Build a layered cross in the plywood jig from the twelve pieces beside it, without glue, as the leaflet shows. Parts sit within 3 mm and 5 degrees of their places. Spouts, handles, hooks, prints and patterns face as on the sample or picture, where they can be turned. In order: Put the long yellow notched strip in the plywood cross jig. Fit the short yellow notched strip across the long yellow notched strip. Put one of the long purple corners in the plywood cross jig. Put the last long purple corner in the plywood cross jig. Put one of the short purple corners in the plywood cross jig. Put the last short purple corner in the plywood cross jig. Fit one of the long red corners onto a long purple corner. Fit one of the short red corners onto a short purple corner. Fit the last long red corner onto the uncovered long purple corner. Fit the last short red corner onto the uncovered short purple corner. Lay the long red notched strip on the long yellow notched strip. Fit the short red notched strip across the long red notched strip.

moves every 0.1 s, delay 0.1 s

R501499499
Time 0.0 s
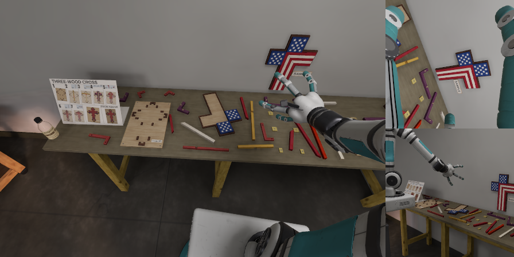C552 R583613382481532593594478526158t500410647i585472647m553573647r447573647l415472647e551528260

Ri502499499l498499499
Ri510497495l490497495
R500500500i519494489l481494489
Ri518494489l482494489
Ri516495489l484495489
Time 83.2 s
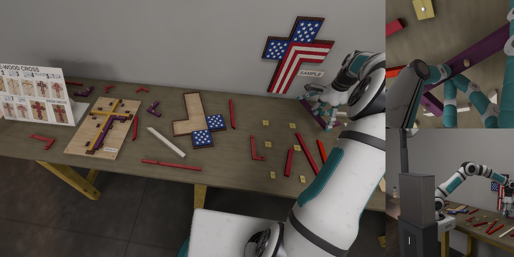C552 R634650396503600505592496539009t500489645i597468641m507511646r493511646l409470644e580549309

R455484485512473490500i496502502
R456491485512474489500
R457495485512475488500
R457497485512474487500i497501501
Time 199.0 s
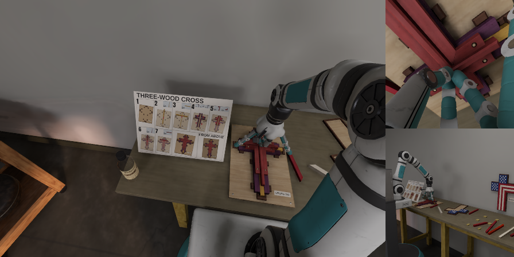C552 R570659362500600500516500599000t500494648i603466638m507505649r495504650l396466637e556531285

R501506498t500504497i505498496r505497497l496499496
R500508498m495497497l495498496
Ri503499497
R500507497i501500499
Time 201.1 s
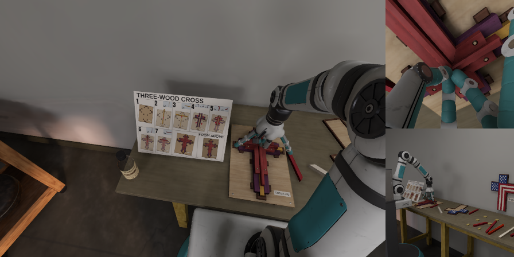C552 R571660362501600502516498599000t500492646i603466638m508504647r495504648l396466637e556531285

R499499497
R499490498t500501499l501500500
R500478499l502500502
R501464499t500502499
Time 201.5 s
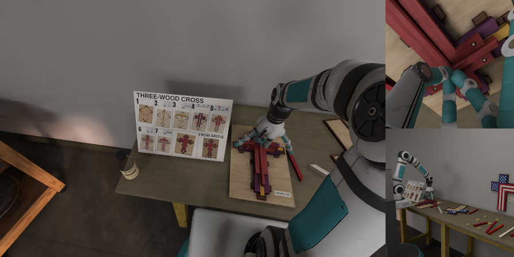C552 R570655361500600500516500599000t500492645i603466638m508504647r495506648l396466637e555530282

R502454499m498498499r505498498
R504448498t500494501m502504500r499506502l499500499
R509447497502500500500t500480502m509514500r490518502l493498494
R520456495507500498500t500473501i509497492m513520500r485524499l491497493
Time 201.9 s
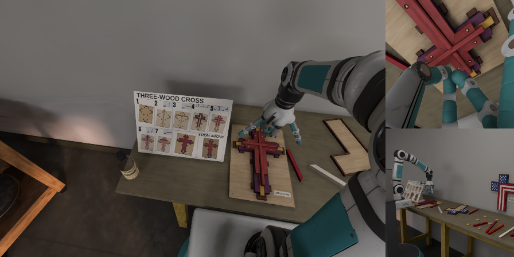C552 R572634361500600502516498599012t500485646i603466638m510507647r493511650l396466637e553528270

R529468493511500496500i510497492m511519500r484523499l491497493
R530480492514500495500t500490500r491511498
R526489492516500494500t500498500i504499497m502506500
R524494493516500493500i502499498r500499498l499500499
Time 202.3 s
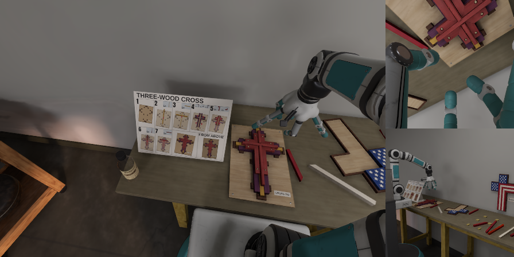C552 R584624359507597522515478596054t500465647i612464630m521525647r480530648l389464630e549528255

R524495493516500492500t500501500r500498499
R525497494514501491500t500501500m499500500
R525498494512501491500t500501500r500499500l498499498
R523500495508501493500t500501500m499500500r501499500
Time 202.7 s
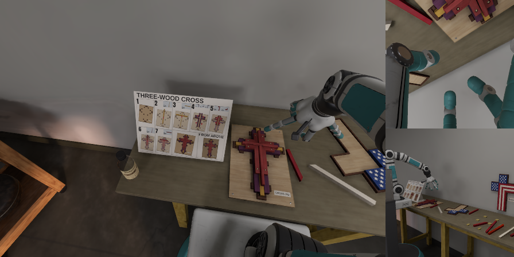C552 R595622357518589541512456589052t500466646i612464630m520526647r480528647l389464631e544529245

R519500496504501495500
R511500498l499500499
R504500499r500499500
R501500499500500500500t500501500r500499500
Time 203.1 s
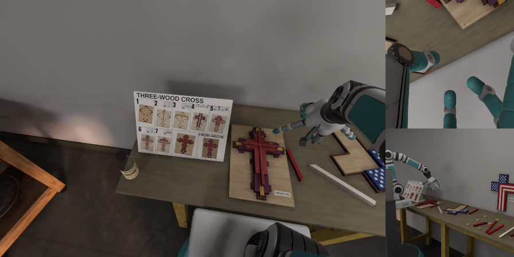C552 R600622356522587545510452587051t500467646i612464630m520526647r481527647l388464630e543529245

hold
hold
Rl498499498
hold
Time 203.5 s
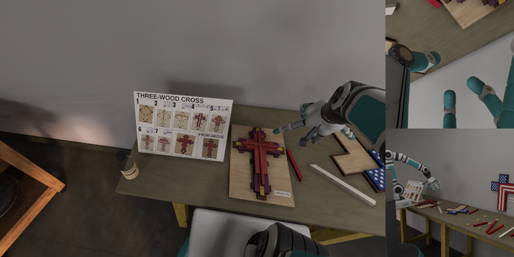C552 R600622356522587545510452587050t500468646i612464630m520526647r481527647l389464631e543529245

hold
hold
hold
hold
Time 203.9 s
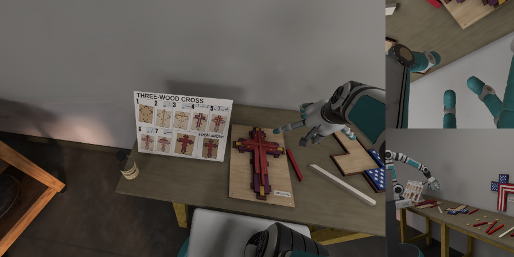C552 R600622356522587545510452587050t500468646i612464630m520526647r481527647l387463629e543529245

done
